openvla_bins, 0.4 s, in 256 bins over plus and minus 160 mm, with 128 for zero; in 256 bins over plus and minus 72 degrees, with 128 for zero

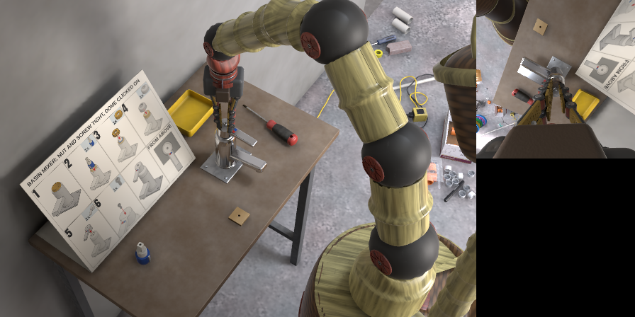R -34 -93 1684, 0 58 81, -100 -5 4, 14. Base. Camera 1493, 0 -58 -81

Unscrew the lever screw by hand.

125 127 129 128 180 200 27 128 128 128
